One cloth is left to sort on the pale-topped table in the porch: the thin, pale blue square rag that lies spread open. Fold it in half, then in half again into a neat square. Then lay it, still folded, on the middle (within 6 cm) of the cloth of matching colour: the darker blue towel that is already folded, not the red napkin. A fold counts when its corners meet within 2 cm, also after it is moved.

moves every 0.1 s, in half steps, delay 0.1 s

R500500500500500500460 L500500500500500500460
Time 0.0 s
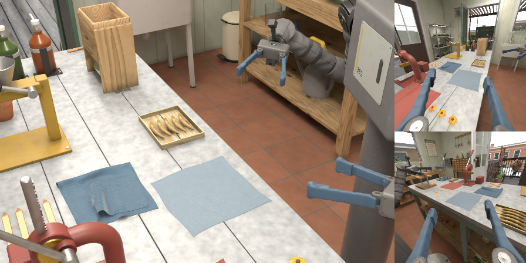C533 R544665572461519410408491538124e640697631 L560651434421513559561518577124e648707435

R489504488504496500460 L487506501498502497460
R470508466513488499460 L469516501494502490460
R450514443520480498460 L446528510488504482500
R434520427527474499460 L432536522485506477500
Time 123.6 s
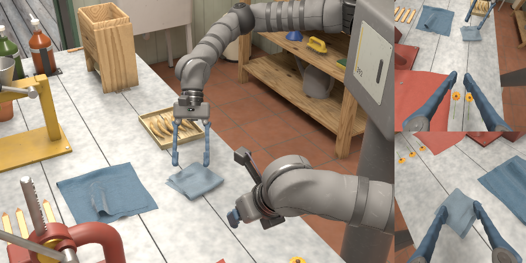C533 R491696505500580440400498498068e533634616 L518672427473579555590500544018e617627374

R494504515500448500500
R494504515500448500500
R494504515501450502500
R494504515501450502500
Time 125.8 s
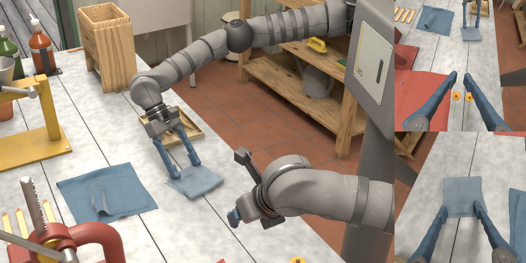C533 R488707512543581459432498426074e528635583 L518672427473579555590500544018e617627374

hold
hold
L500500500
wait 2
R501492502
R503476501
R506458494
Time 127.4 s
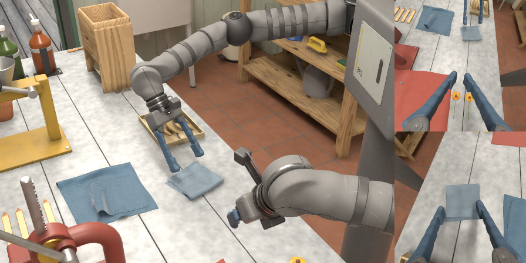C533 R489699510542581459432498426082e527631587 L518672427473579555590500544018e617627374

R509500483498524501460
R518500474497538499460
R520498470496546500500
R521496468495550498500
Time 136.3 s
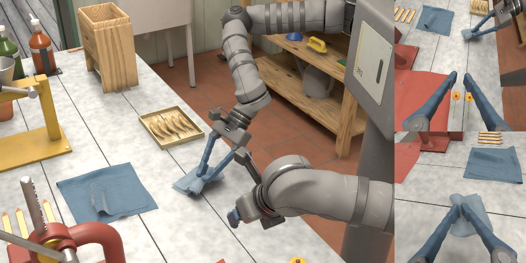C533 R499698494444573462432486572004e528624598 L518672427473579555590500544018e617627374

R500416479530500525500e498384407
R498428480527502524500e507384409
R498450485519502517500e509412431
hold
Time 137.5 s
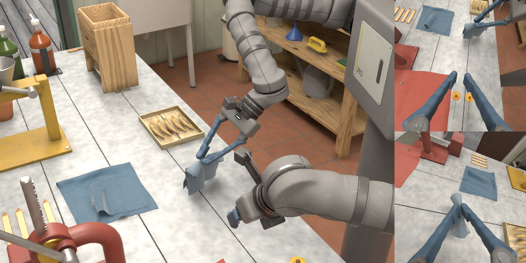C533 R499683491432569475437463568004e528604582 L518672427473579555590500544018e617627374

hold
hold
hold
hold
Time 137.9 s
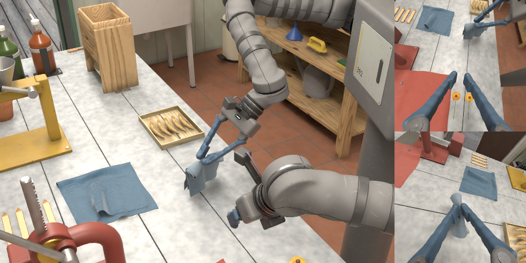C533 R499683491432569475437463568004e528604582 L518672427473579555590500544018e617627374

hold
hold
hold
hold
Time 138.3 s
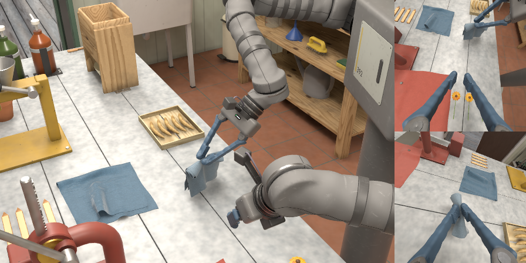C533 R499683491432569475437463568004e528604582 L518672427473579555590500544018e617627374

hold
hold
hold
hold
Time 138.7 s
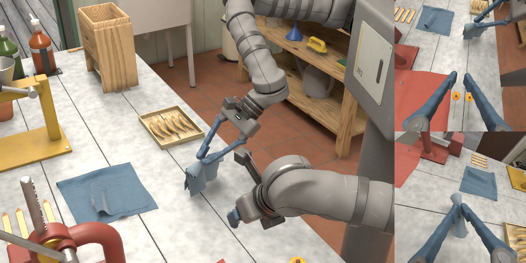C533 R499683491432569475437463568004e528604582 L518672427473579555590500544018e617627374

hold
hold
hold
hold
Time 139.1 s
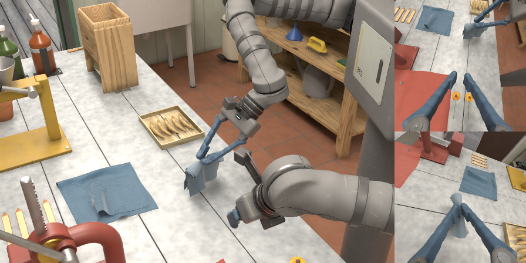C533 R499683491432569475437463568004e528604582 L518672427473579555590500544018e617627374

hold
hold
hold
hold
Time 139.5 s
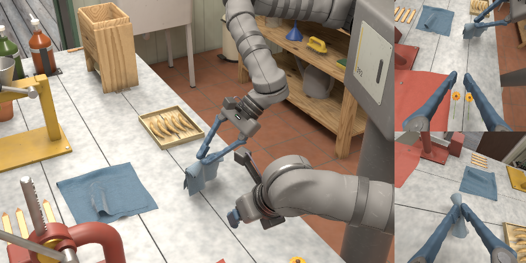C533 R499683491432569475437463568004e528604582 L518672427473579555590500544018e617627374

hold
R470490512500502500500
R439482527500506500500
R406474541500510500500
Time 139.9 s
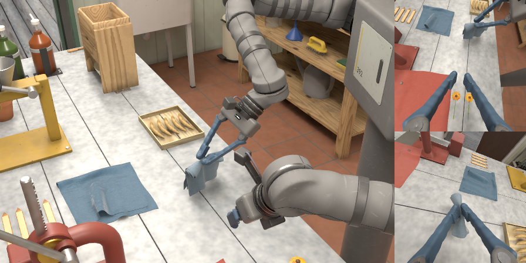C533 R497682491432569475437463569004e528604584 L518672427473579555590500544018e617627374

R386472550500510500500
R375470551501512502500
R369472552499512503500
R369474552499512503500
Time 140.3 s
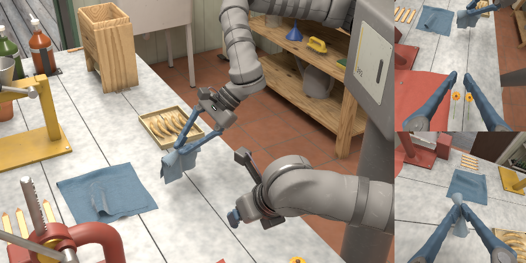C533 R479678499431569479442463572004e528605592 L518672427473579555590500544018e617627374

R370478550499512503500
R371484549499512503500e499510507
R376488544499512503500
R380492539499512503500
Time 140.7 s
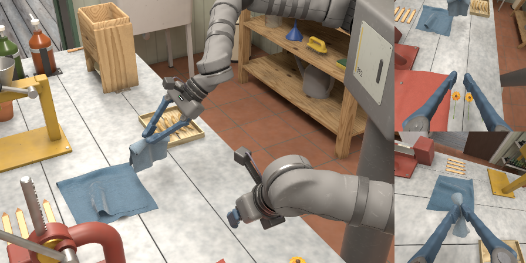C533 R458674507429568484447463576004e528607594 L518672427473579555590500544018e617627374

R384494535498510501500
R382500531498510501500
R381504530499510503500
R388512526501508502500
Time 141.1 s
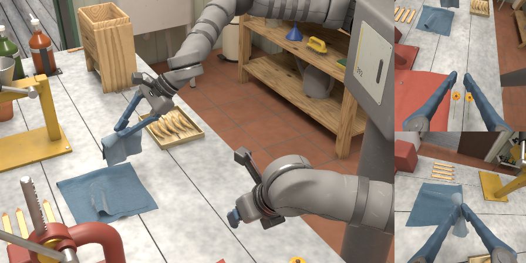C533 R438674513428569488451463579004e527612590 L518672427473579555590500544018e617627374

R405518519501508502500
R440526504
R477534483
R508540461
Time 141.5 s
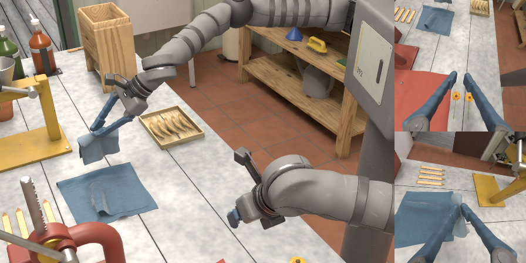C533 R424677515428569491454463581004e527618582 L518672427473579555590500544018e617627374

R528548443
R536554434497500499500
R540558427494500497500
R541560429487500493500
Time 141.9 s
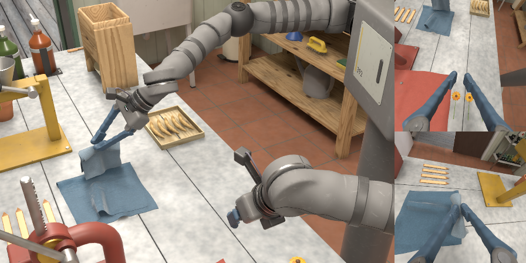C533 R428684507428568490455463581004e527622575 L518672427473579555590500544018e617627374

R539560430481500490500
R538562433474500487500
R534562438468500484500
R531560444464500481500
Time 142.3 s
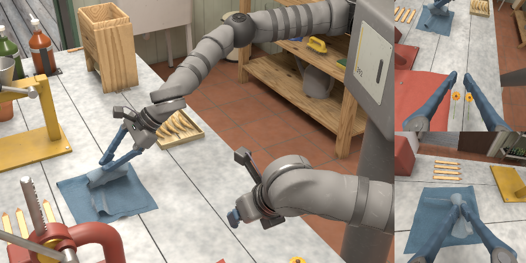C533 R434694495432571483453475585004e528629571 L518672427473579555590500544018e617627374

R525558454463500479500
R518554467470500483500
R512546480478500489500
R506532490
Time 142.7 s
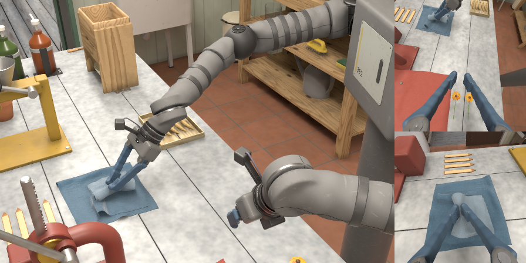C533 R438703488439573470452496587004e529638571 L518672427473579555590500544018e617627374

R504518495494500497500
hold
hold
R500502500
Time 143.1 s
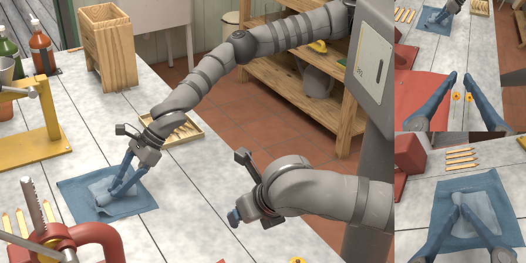C533 R439706487440573467452500588004e529639572 L518672427473579555590500544018e617627374

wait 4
R500498500500500500512
R500496500
R500494500
R500492500
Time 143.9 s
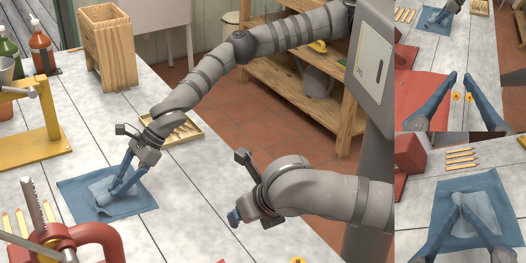C533 R439706487440573467452500587007e529639572 L518672427473579555590500544018e617627374

R501480502
R504464503
R507448505
R510440506
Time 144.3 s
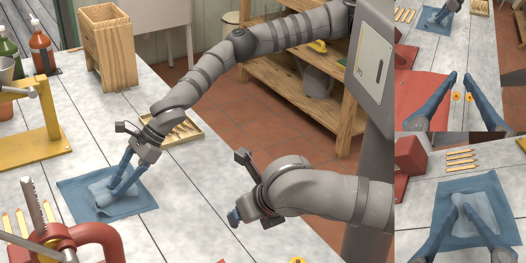C533 R439703488440573467452500588016e528636574 L518672427473579555590500544018e617627374

R512440505
R513446507
R509462504
hold
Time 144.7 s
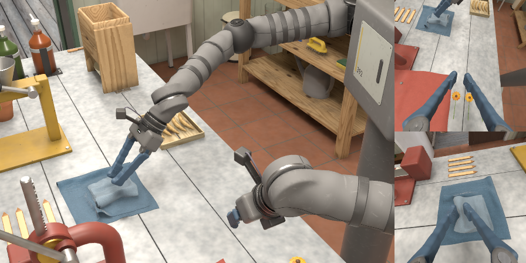C533 R441693489440573467452500588016e527631578 L518672427473579555590500544018e617627374

hold
hold
hold
R495516496500500500509
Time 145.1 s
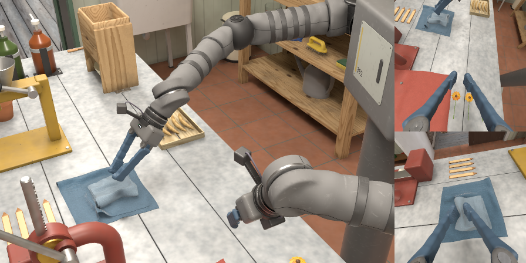C533 R441692489440573467452500588016e527630578 L518672427473579555590500544018e617627374

R491534491
R490548490
R490552490
R493548492
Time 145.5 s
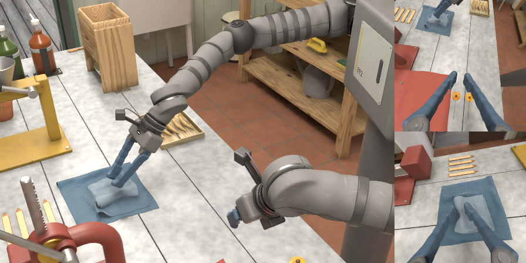C533 R440698487441573467452500587025e528634574 L518672427473579555590500544018e617627374

R495544496
R497528499
hold
hold
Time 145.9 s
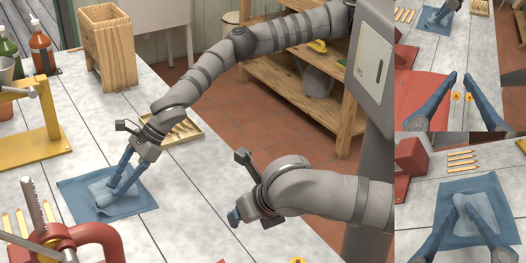C533 R439703487441573467452500588025e529638572 L518672427473579555590500544018e617627374

hold
hold
R500504500500500500475
R500506500
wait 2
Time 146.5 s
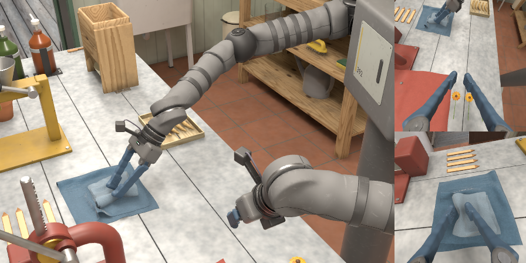C533 R439704487440573467452500588025e529638572 L518672427473579555590500544018e617627374

hold
hold
hold
R498492501494500497500
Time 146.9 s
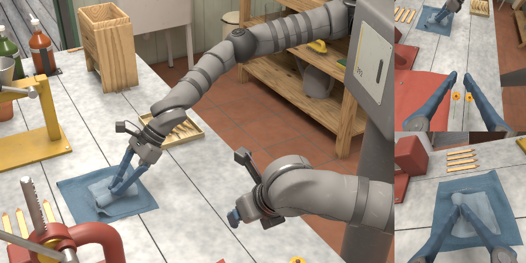C533 R439704487440573467452500588003e529638572 L518672427473579555590500544018e617627374

R496480505487500493500
R494472510481500490500
R494470510480500488500
R496478509484500493500
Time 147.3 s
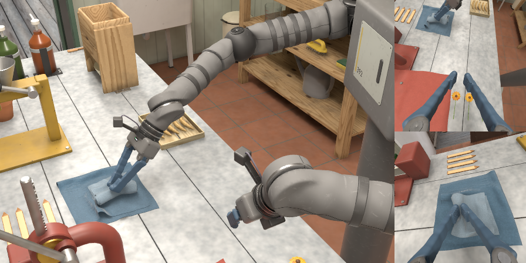C533 R439701488444573461452509587003e529638576 L518672427473579555590500544018e617627374

R497488504
hold
hold
hold
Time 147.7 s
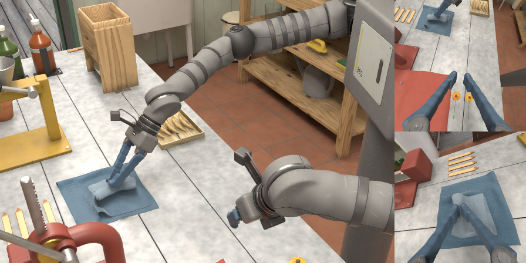C533 R438699489445572458452514587003e528638578 L518672427473579555590500544018e617627374

R500500500499500498540
R500500500499500498540
R500500500500500500540
R500500500500500500540
R500500500500500500540
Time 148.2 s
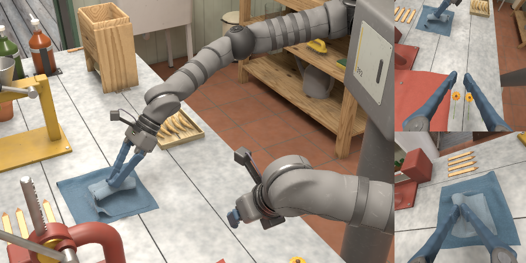C533 R438699489445572458452514587017e528638578 L518672427473579555590500544018e617627374

R501500502500500500520
hold
R500500500
hold
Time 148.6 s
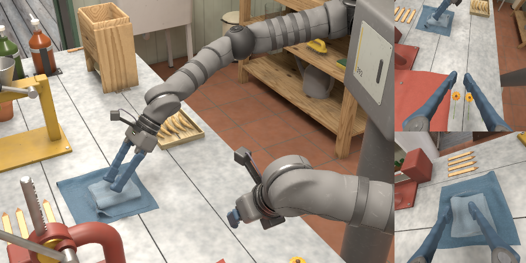C533 R438699489445572458452514587043e528638578 L518672427473579555590500544018e617627374

hold
hold
hold
R500498500
R500496500
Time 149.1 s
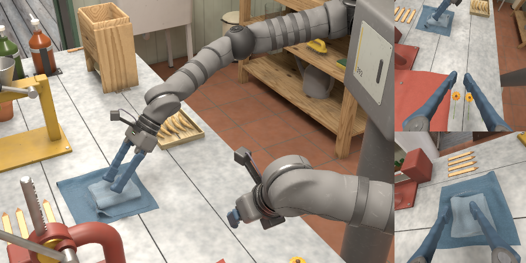C533 R438699489445572458452514587049e528638578 L518672427473579555590500544018e617627374

R503484501
R506466503
R511450508
R514440508e493456529
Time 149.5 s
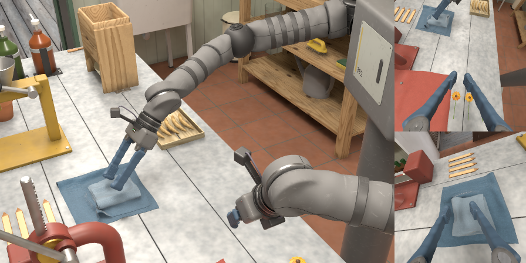C533 R439695489445572458452514587049e528636580 L518672427473579555590500544018e617627374

R514448508
R510466506
hold
hold
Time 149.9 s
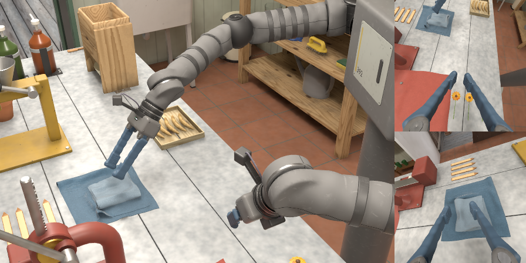C533 R441688490445572458452514587049e527631583 L518672427473579555590500544018e617627374

hold
hold
R517482509504500500500
R536464519507500501500
R559444531510502501500
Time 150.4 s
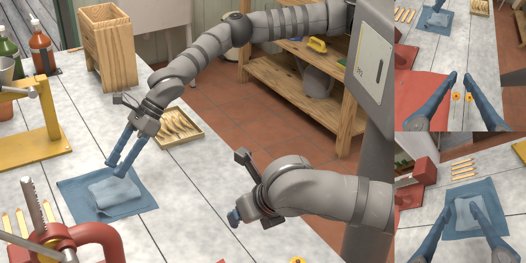C533 R442687491445573459452513587049e527628586 L518672427473579555590500544018e617627374

R577438540512502500500
R587438545512502500500
R594444550512502500500
R598450553512502500500
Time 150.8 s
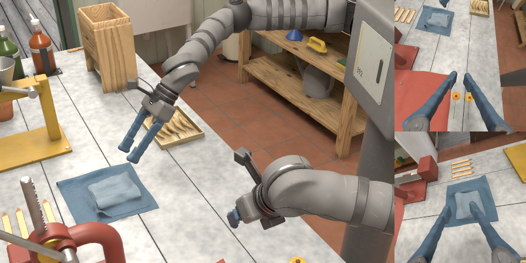C533 R454677497444574464453508588049e527619597 L518672427473579555590500544018e617627374

R602454555512502500500
R605460556509502500500
R605466556509502500500
R594476550
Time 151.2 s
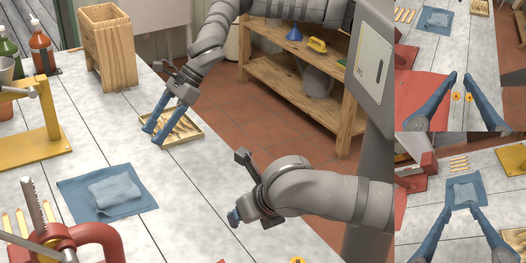C533 R470670506442575468454502589049e530610608 L518672427473579555590500544018e617627374

R579484543e516466541
R552492528
hold
hold
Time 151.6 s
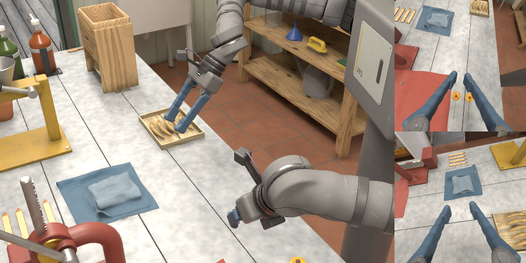C533 R482667512442576470454500589049e533606613 L518672427473579555590500544018e617627374

hold
R500500500502500499500
hold
R500500500
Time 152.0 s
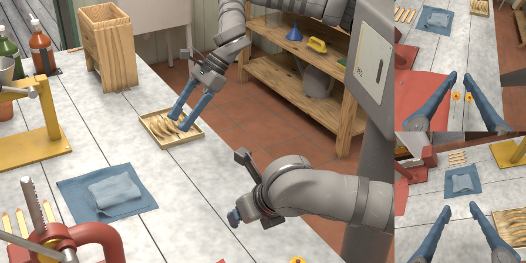C533 R483667512443576470454500589049e533606613 L518672427473579555590500544018e617627374

hold
hold
hold
hold
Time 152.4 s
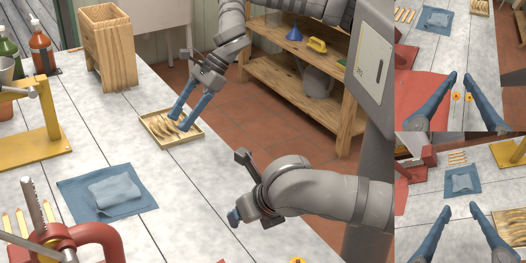C533 R483667512443577471454500589049e533606613 L518672427473579555590500544018e617627374

hold
hold
hold
hold
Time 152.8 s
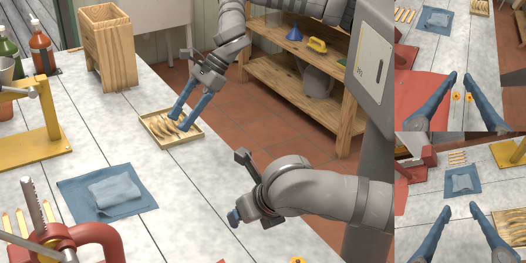C533 R483667512443577471454500589049e533606613 L518672427473579555590500544018e617627374

done
